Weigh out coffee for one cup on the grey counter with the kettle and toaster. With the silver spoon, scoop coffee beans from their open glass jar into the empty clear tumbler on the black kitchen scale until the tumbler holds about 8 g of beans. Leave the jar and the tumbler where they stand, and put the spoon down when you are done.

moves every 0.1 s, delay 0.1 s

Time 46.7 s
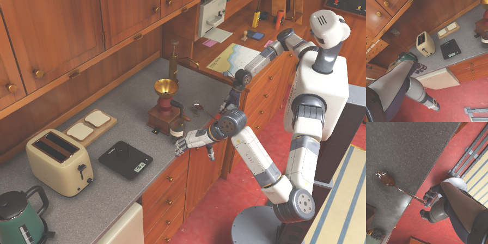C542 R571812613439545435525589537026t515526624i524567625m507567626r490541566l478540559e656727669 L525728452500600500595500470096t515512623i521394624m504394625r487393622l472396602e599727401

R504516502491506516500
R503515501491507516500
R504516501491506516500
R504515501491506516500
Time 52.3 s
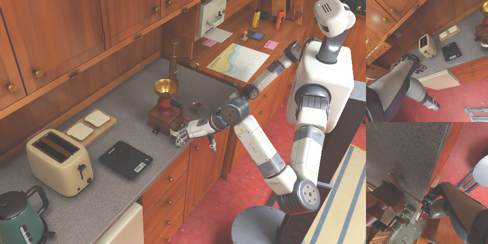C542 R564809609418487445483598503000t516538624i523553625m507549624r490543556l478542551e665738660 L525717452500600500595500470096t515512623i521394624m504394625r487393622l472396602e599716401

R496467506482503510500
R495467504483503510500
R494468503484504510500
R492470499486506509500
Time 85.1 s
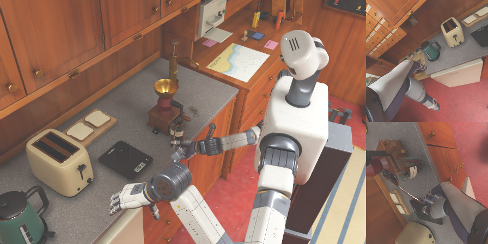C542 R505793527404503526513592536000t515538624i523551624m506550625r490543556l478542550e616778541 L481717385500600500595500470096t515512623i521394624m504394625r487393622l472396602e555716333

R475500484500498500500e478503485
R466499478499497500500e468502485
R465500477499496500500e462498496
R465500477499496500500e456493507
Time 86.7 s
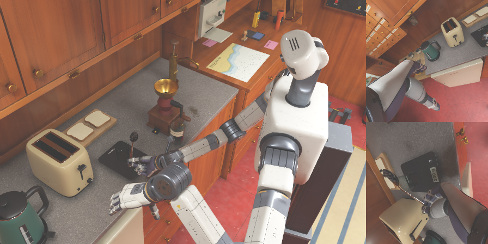C542 R458793496401503510507594535000t515538624i523551624m506550625r490543556l478542550e569767526 L481717385500600500595500470096t515512623i521394624m504394625r487393622l472396602e555716333

R475494485494497499500e473478499
R483489489490497499500e481483505
R489485493486498499500e486486512
R495481497482499500500e492490519
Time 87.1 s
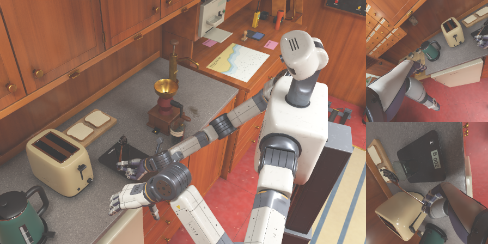C542 R448791490400504507506596528000t515538624i523551624m506550625r490543556l478542550e558759525 L480717385500600500595500470096t515512623i521394624m504394625r487393622l472396602e555716333

R498479500480500500500e497494520
R500479502479500499500e502499519
R500479504480500499500e505501516
R499480506479500498500
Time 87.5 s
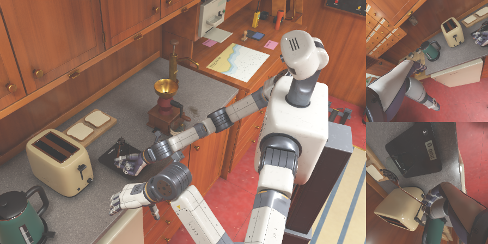C542 R447783489400506505507600503000t515538624i523551624m506550625r490543556l478542550e557757532 L481717385500600500595500470096t515512623i521394624m504394625r487393622l472396602e555716333

R498481507479500498500
R497482509480501497500
R496483510480501496500
R495483512480502496500
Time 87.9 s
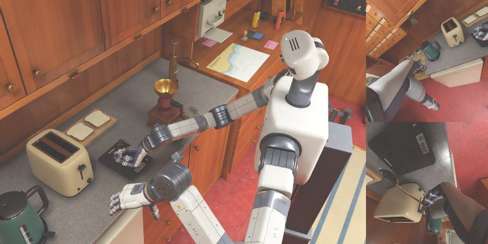C542 R447776492401511503510597476000t515538624i523551624m506550625r490543556l478542550e558757537 L481717385500600500595500470096t515512623i521394624m504394625r487393622l472396602e555716333

R495484512480502495500
R494485513480502495500
R494486514480502495500
R493488515480502495500
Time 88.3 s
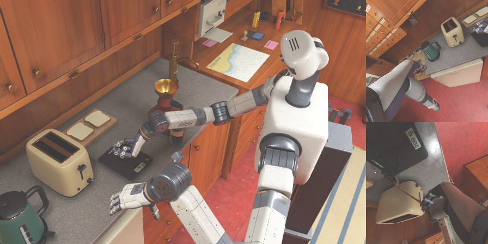C542 R445770496402518502515586451000t515538624i523551624m506550625r490543556l478542550e558755541 L481717385500600500595500470096t515512623i521394624m504394625r487393622l472396602e555716333

R493489516481503495500
R492490518481503495500e497491513
R491491519480504495500e497491513
R491491519480504495500
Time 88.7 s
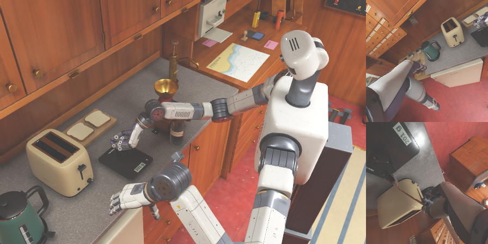C542 R442766502403525500518569430000t515538624i523551624m506550625r490543556l478542550e557753545 L481717385500600500595500470096t515512623i521394624m504394625r487393622l472396602e555716333

R492492519480504495500
R492491519480503495500i498492497m500495498
R492492519480504495500
R492493519480504495500
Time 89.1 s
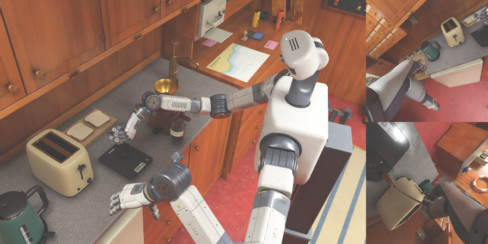C542 R439763509405531497518547413000t515538624i523551624m506550625r490543556l478542550e556751548 L481717385500600500595500470096t515512623i521394624m504394625r487393622l472396602e555716333

R492494519481504496500
R493495521481505496500
R493495521481505496500
R494495521480505496500
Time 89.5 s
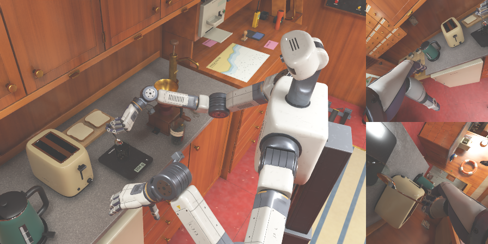C542 R436761517407536494515521403000t514538624i523551624m507550626r490543556l478542550e555749548 L481717385500600500595500470096t515512623i521394624m504394625r487393622l472396602e555716333

R494493520481505496500
R495492518483505496500
R496491516485505497500
R497493511489504498500
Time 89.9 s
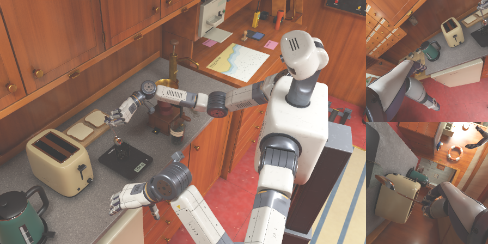C542 R434758524408539490509496400000t514538624i523550624m507551626r490543556l478542550e554748548 L481717385500600500595500470096t515512623i521394624m504394625r487393622l472396602e555716333

R498495508493503498500
hold
Rt502513495i499494497m499494496
hold
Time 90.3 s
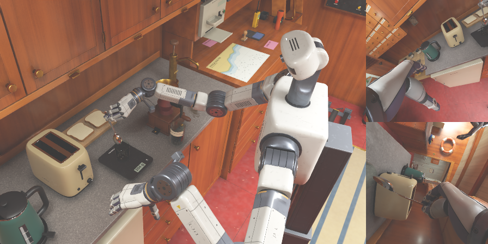C542 R433756528409540490504485401000t514538624i523550624m507551626r490543556l478542550e553747548 L481717385500600500595500470096t515512623i521394624m504394625r487393622l472396602e555716333

hold
R508489495505498504500
R517478490510497508500
R528475492513498510500e525516519
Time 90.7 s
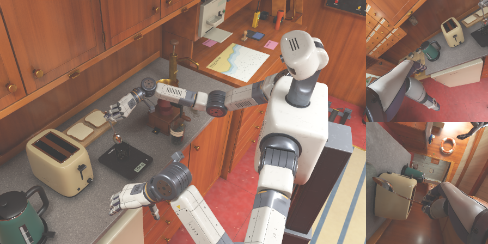C542 R433755527409540490505486401000t514538624i523550624m507551625r490543556l478542550e554748548 L481717385500600500595500470096t515512623i521394624m504394625r487393622l472396602e555716333

R536482499512500509500e533518524
R545491509510501507500
R551496516507502506500
R554500521506503505500
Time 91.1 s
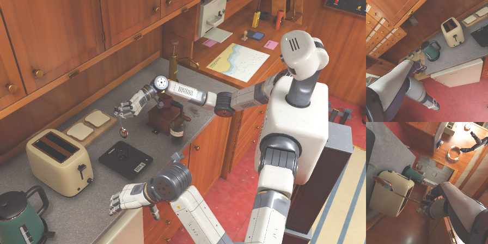C542 R446747527405530495507503400000t515538624i523550624m507551625r490543556l478542550e565755556 L481717385500600500595500470096t515512623i521394624m504394625r487393622l472396602e555716333

R556501522506503505500
R557502522506503505500
R557502522506503505500
R557502523506504505500e562508515
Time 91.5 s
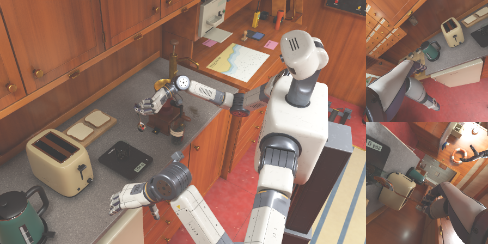C542 R467747535403523501502512401000t515538624i523550624m507551625r490543556l478542550e586761566 L481717385500600500595500470096t515512623i521394624m504394625r487393622l472396602e555716333

R556502523506504505500
R556502523506504505500
R555503522506504505500
R551506520506503505500t503513496i498494498m498493497
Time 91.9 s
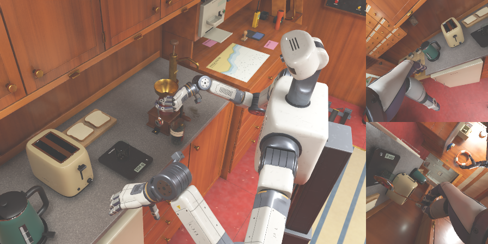C542 R489748544402517507496519402000t515538624i523550624m507551625r490543556l478542550e610763571 L481717385500600500595500470096t515512623i521394624m504394625r487393622l472396602e555716333

R544512516506503504500e556495497
R532521511505502503500
R521529506503502502500
R510536503500501501500
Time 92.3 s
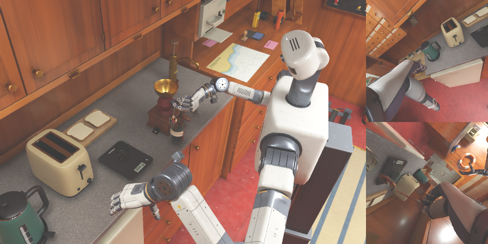C542 R506752551401510512491526404000t515538624i523551625m506550625r490543556l478542550e632761571 L481717385500600500595500470096t515512623i521394624m504394625r487393622l472396602e555716333

R504540501497501501500
R501539502495500501500
R501536502495500501500
R500531503496500501500
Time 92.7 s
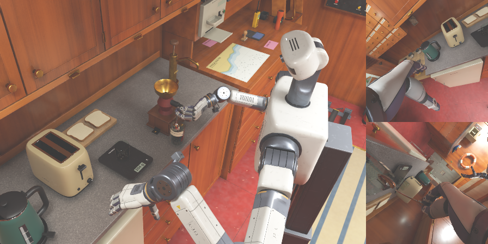C542 R509766551401509513490524403000t515538624i523551625m506550625r490543556l478542550e639764565 L481717385500600500595500470096t515512623i521394624m504394625r487393622l472396602e555716333

R500527502497500500500
R500522502
R501518503
R501514506502500499500
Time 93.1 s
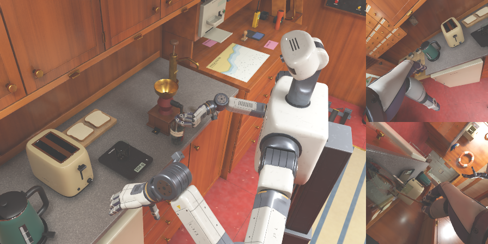C542 R509777552401509512490520402000t515538624i523551625m506550626r490543556l478542550e639767559 L481717385500600500595500470096t515512623i521394624m504394625r487393622l472396602e555716333

R502510508505500499500
R501506509508500498500
R501505507511500498500
R500503503514500498500t501513496m500493496
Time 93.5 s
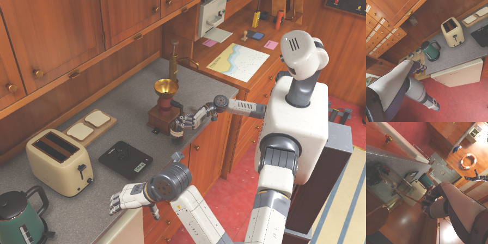C542 R510781555401509513490525404000t515538624i523551625m506550625r490543556l478542550e639767559 L481717385500600500595500470096t515512623i521394624m504394625r487393622l472396602e555716333

R500504498516500497500e502489516
R499505493517500497500e501489517
R498505490517500497500t501514495m499495497
R498505487516500497500
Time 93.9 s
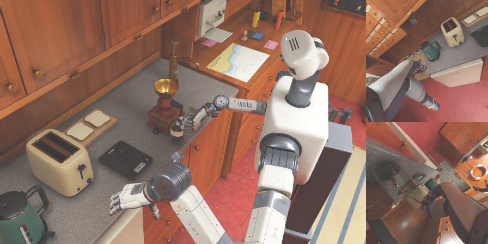C542 R510783555402510515491544411000t515538625i523551625m507549625r490543556l478542550e639764565 L481717385500600500595500470096t515512623i521394624m504394625r487393622l472396602e555716333

R498504486515500497500
R498503485515500497500
R497502485515500497500
R497500485516500497500
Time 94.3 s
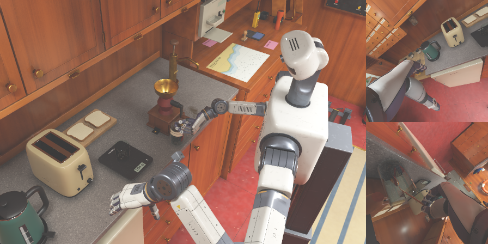C542 R509785550402510516493562421000t515538624i523552625m507549625r490543556l478542550e638765564 L481717385500600500595500470096t515512623i521394624m504394625r487393622l472396602e555716333

R497498485517500497500e491514479
R497497484517500497500e490514477
R497496483518500497500e488514477
R497497482519500496500
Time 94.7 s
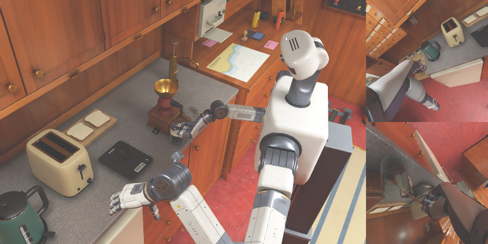C542 R508784544402510519496577437000t515538624i523552625m507549625r490543556l478542550e634770556 L481717385500600500595500470096t515512623i521394624m504394625r487393622l472396602e555716333

R497499482520501496500
R496502483520501496500
R496504483520500497500
R497506484521500496500e489509478
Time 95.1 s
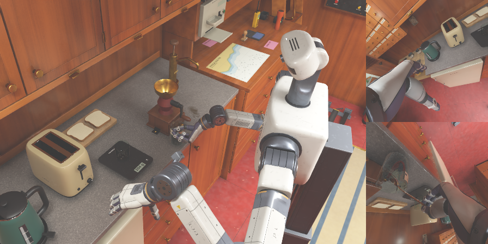C542 R507784537403510522500591458000t515538624i523552625m507549625r490543556l478542550e629775548 L481717385500600500595500470096t515512623i521394624m504394625r487393622l472396602e555716333

R498507485521500496500e490508477
R498508487521500496500e491507480
R498508489521500496500e491506483
R498509490521500496500
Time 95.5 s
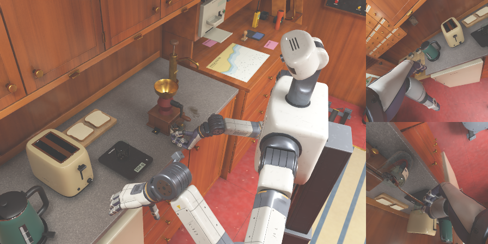C542 R506786532403508524504599484000t515538624i523552625m507549625r490543556l478542550e625777541 L481717385500600500595500470096t515512623i521394624m504394625r487393622l472396602e555716333

R498509492520500496500t500513495i498492496
R499509493520500496500
R499508495520500497500
R500507496519500497500
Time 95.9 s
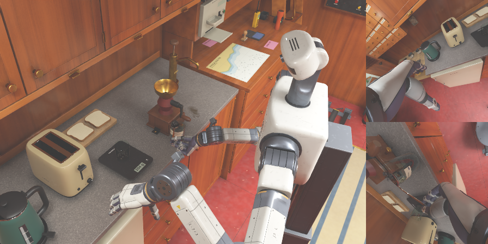C542 R505790528403506526509599512000t515538624i523552625m507549625r490543556l478542550e622779536 L481717385500600500595500470096t515512623i521394624m504394625r487393622l472396602e555716333

R500506497516500497500
R500505498512500498500
R500503500508500499500
R500502500e497500504
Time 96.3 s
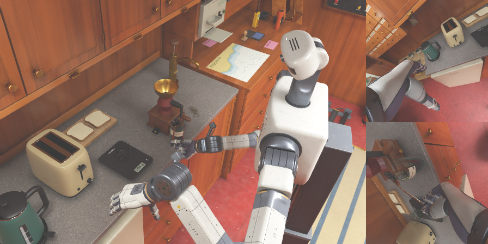C542 R505792527404504526513594533000t515538624i523552624m507549625r490543556l478542550e620780534 L481717385500600500595500470096t515512623i521394624m504394625r487393622l472396602e555716333

hold
hold
hold
hold
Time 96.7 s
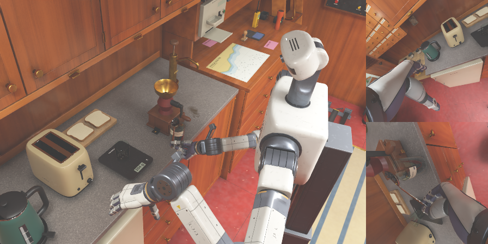C542 R505793527404503527513593536000t515538624i523552624m507549625r490543556l478542550e619780535 L481717385500600500595500470096t515512623i521394624m504394625r487393622l472396602e555716333

hold
hold
hold
R488500492501499500500e486500499
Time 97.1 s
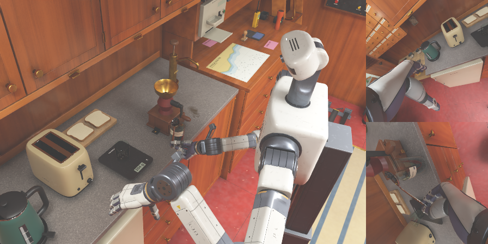C542 R505793527404503527513593536000t515538624i523552624m507549625r490543556l478542550e619780535 L481717385500600500595500470096t515512623i521394624m504394625r487393622l472396602e555716333

R475500484501498500500t499513496m499496498e469499504
R466499477500497501500e456497509
R465500477500496501500e454494513
R465500477500496501500e453491512
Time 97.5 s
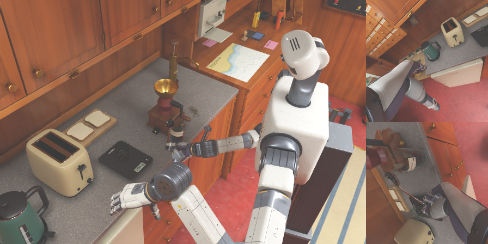C542 R498792522403502525511592537000t515538624i523552624m506549625r490543556l478542550e610779536 L481717385500600500595500470096t515512623i521394624m504394625r487393622l472396602e555716333

R466500478500496501500e454489509
R467500478500496501500e460491499
R467501478500496501500e467494490
R467500478500496501500
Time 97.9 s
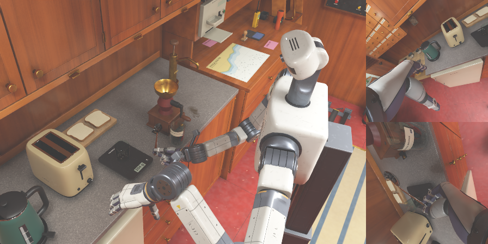C542 R484792513402500520508593537000t515538624i523552624m506549625r490543556l478542550e593776539 L481717385500600500595500470096t515512623i521394624m504394625r487393622l472396602e555716333

R466500478500496501500
R467500478500496501500
R467500477500496501500
R468500478500496501500
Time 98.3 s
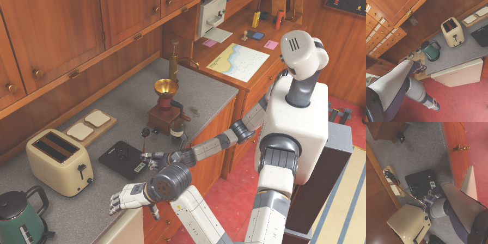C542 R471793505401499515505593538000t515538624i523552624m506549625r490543556l478542550e582773532 L481717385500600500595500470096t515512623i521394624m504394625r487393622l472396602e555716333

R467500478500496500500e469486484
R468500478499497500500e465480490
R468498479498497501500e462476494
R473496482496497501500e468477498
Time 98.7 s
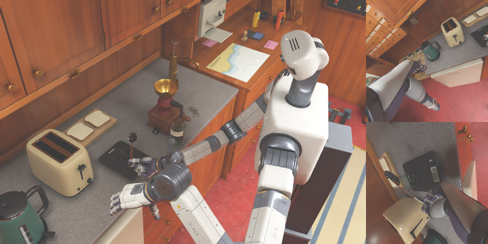C542 R459793496401498510502593537000t515538624i523552624m506549625r490543556l478542550e570768526 L481717385500600500595500470096t515512623i521394624m504394625r487393622l472396602e555716333

R479492486493497500500e475481501
R486487490488498500500e482485508
R492483494484499500500e489489514
R497480498481499499500e496494516
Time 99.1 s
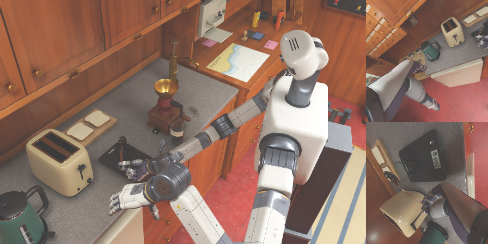C542 R450790490400498508500596529000t515538624i523552624m506549625r490543556l478542550e560760526 L480717385500600500595500470096t515512623i521394624m504394625r487393622l472396602e555716333

R499479501480500499500e501498516
R500479503480500499500
R499480505480500499500
R498480506480500499500
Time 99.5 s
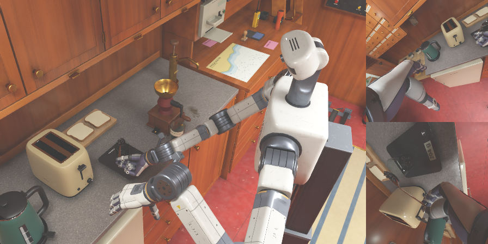C542 R449783490400501508501600503000t515538624i523552624m506549625r490543556l478542550e559759532 L481717385500600500595500470096t515512623i521394624m504394625r487393622l472396602e555716333

R497482508480501498500
R497482509480501497500
R496483510480501496500
R495484511480501495500
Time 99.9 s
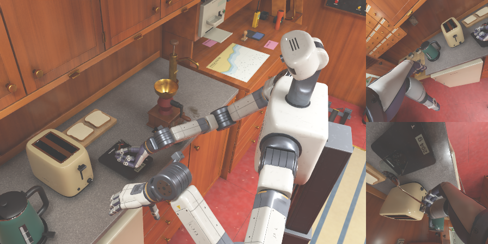C542 R448776492400506508504597476000t515538624i523552624m506549625r490543556l478542550e560759537 L481717385500600500595500470096t515512623i521394624m504394625r487393622l472396602e555716333

R494485511480502495500
R494486513480502495500
R493487513480503495500
R492488515480503495500
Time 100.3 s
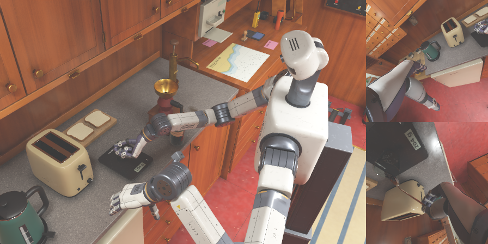C542 R446770497401515508509587451000t515538624i523552624m506549625r490543556l478542550e559757541 L481717385500600500595500470096t515512623i521394624m504394625r487393622l472396602e555716333

R492488516480503495500e496490514
R492490518480503495500e497490516
R491491519480504495500
R491492518480504495500
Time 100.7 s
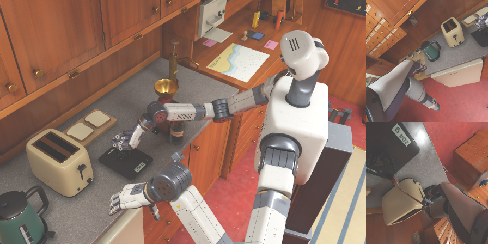C542 R443766503403523506512570430000t515538624i523551624m506550625r490543556l478542550e558754545 L481717385500600500595500470096t515512623i521394624m504394625r487393622l472396602e555716333

R491491518481503495500
R491491518481503495500e497492508
R491492519480504496500e497490512
R491493519480504496500
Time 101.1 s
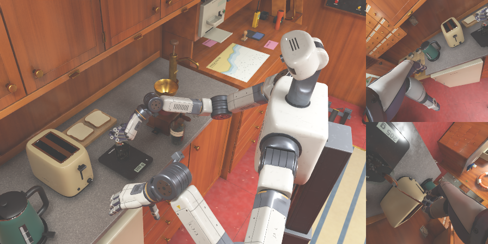C542 R440763509405531504513549413000t515538624i523551624m506550625r490543556l478542550e557751548 L481717385500600500595500470096t515512623i521394624m504394625r487393622l472396602e555716333

R492494520480504496500
R493495520480505496500
R493495520480505496500
R493495520480505496500
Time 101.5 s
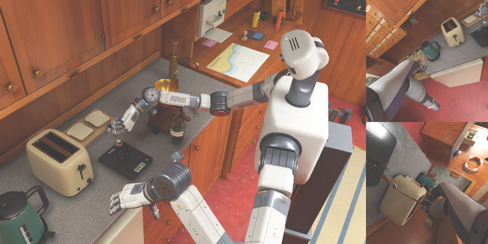C542 R437761517407537500509523403000t514538624i523551624m506550625r490543556l478542550e556749550 L481717385500600500595500470096t515512623i521394624m504394625r487393622l472396602e555716333

R493493521481505496500i499494497
R494492519483505496500
R496491516486505497500
R497492511489504498500
